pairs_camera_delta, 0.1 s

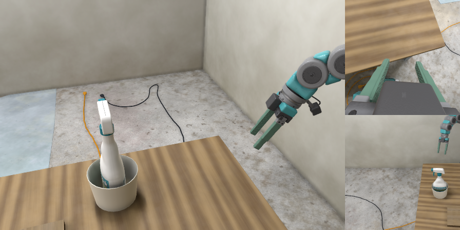R 237 64 912, -47 73 50, 7 -54 84, 56. Camera 1483, 0 -85 -53

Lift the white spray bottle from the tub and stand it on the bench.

position x=-26 y=-17 z=-23 rotation rx=+0.5 ry=-5.1 rz=+8.1
